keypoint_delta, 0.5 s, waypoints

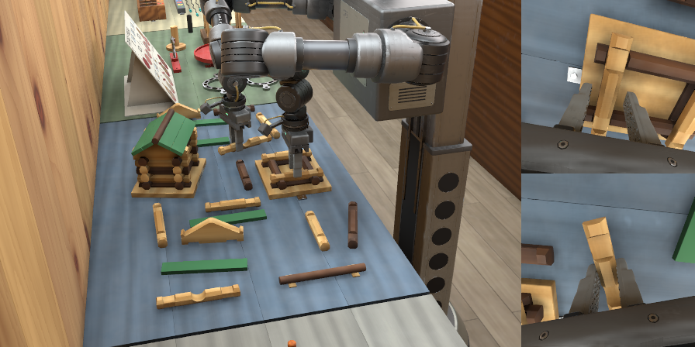R -104 803 1610, 0 100 0, -50 0 87, 21. L 59 775 1404, 0 100 0, -19 0 98, 40. Base. Camera 838, -2 49 87, 100 4 0

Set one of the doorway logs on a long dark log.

R570449444495500526503500479 L385477453530500497470500501 B500500500
